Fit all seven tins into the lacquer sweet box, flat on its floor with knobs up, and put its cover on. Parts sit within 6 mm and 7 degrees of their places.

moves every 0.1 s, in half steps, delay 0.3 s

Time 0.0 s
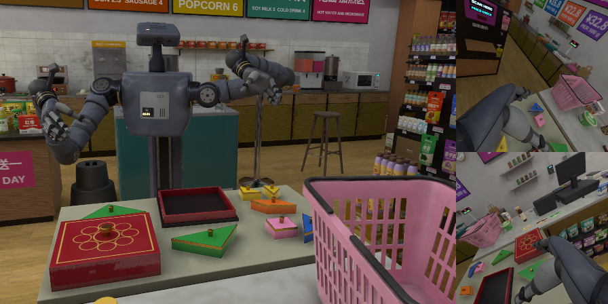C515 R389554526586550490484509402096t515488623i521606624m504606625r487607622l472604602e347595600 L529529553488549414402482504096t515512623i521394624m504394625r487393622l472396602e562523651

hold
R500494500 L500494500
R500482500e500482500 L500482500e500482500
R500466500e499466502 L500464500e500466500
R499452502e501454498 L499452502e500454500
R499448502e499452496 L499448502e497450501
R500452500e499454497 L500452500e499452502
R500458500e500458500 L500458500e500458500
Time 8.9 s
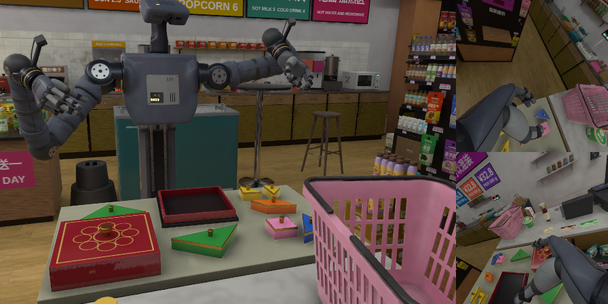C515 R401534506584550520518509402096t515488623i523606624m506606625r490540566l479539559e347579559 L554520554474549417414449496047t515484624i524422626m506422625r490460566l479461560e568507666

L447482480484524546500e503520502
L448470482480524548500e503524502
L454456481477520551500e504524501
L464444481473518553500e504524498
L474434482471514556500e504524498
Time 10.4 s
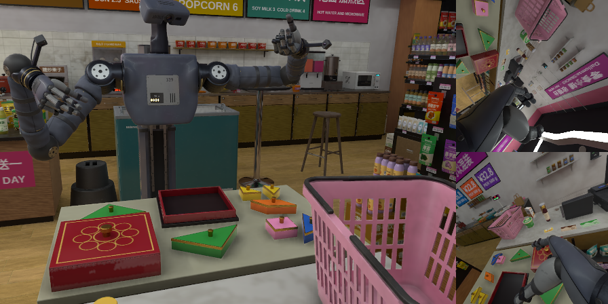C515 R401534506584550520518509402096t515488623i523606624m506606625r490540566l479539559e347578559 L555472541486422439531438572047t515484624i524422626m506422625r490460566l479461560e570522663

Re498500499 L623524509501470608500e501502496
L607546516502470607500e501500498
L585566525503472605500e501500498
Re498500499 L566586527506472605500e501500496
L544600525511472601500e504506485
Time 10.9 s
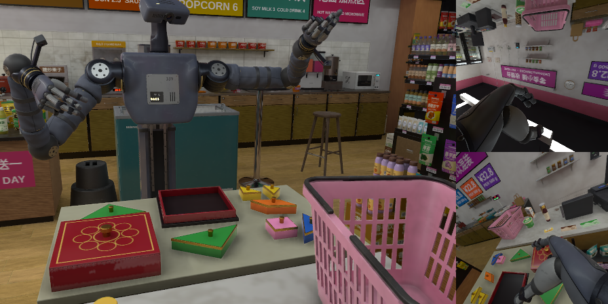C515 R401534506584550520518509402096t515488623i523606624m506606625r490540566l479539559e346578559 L590475543568447449547479586047t515484624i524422626m506422625r490460566l479461560e570522662

R500500500e498500499 L520612513515474596500e505512471
Re502502497 L496622486523482590500e511526442
L473608450528496571500
L458590418527512550500
L452574400521520532500
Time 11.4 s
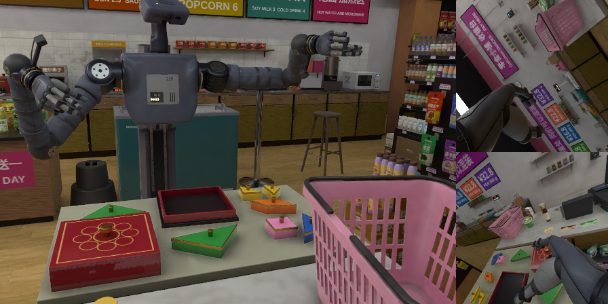C515 R401534506584550520518509402096t515488623i523606624m506606625r490540566l479539559e346579559 L601506547590529468532505595047t515484624i524422626m506422625r490460566l479461560e571525656

L444566394514524524500
L431566391511524522500
L419572390511522522500
L409574389510520523500
L400578395508518522500
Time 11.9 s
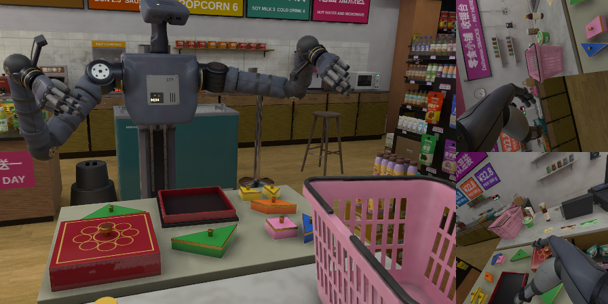C515 R401534506584550520518509402096t515488623i523606624m506606625r490540566l479539559e346579559 L588526524571560464545500589047t515484624i524422626m506422625r490460566l479461560e570536627

L391576403508516522500
L386574412509514520500
L384570421509514520500e450516425
L382566429509512517500e450512432
L385558439509512515500e447512438
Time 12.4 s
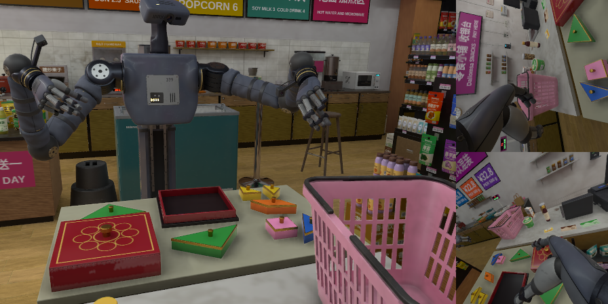C515 R401534506584550520518509402096t515488623i523606624m506606625r490540566l479539559e346579559 L561547496550577460559503581047t515484624i524422626m506422625r490460566l479461560e558544602

L386554447508510512500e447510445
L391548457508510512500e450504450
L398544465508508509500e449506454
L406538471507508508500e453506463
L412532476505508507500e456502465
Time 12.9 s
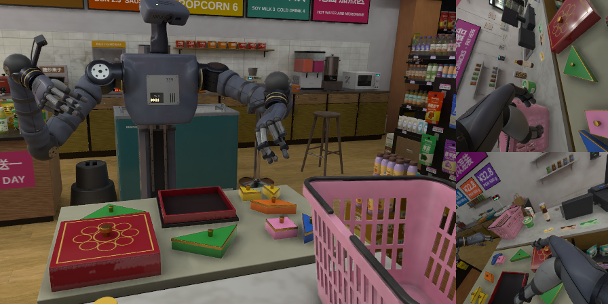C515 R401534506584550520518509402096t515488623i523606624m506606625r490540566l479539559e346579559 L526566478534587464567505574047t515484624i524422626m506422625r490460566l479461560e544546585

L423528482506506505500e460500470
L430524485505506504500e462502474
L440520488505504504500e466500478
L451518491503504502500
L458514495502504501500
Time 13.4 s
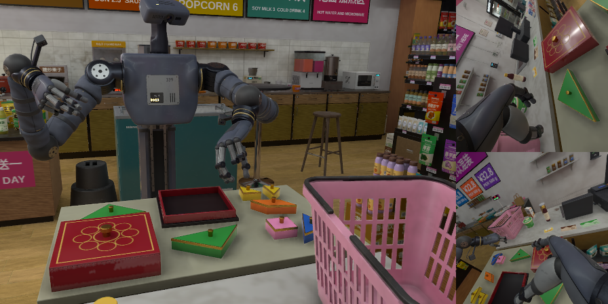C515 R401534506584550520518509402096t515488623i523606624m506606625r490540566l479539559e346579559 L503574472527591467572504570047t515484624i524422626m506422625r490460566l479461560e532547576

L467510497502502501500
L477506497502502501500
L487504497
hold
hold
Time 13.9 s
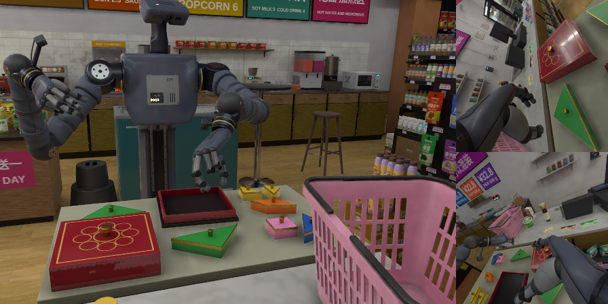C515 R401534506584550520518509402096t515488623i523606624m506606625r490540566l479539559e346579559 L493578470524592469574503568047t515484624i524422626m506422625r490460566l479461560e526547573

hold
L502506501
L500516503
L499532502
L500544500
L500552500
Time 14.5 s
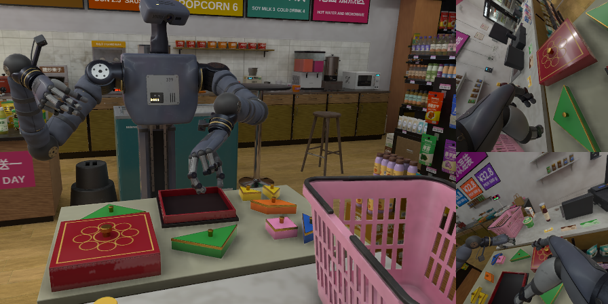C515 R401534506584550520518509402096t515488623i523606624m506606625r490540566l479539559e346579559 L492580470524592469574503567047t515484624i524422626m506422625r490460566l479461560e526548573

L500554500
L500550500
L499542502
L499530502
L502520501
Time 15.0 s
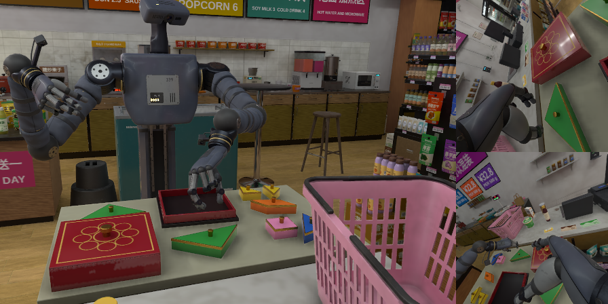C515 R401534506584550520518509402096t515488623i523606624m506606625r490540566l479539559e346579559 L492593470524592469574503568047t515484624i524422626m506422625r490460566l479461560e524554574

hold
L500500500
hold
hold
hold
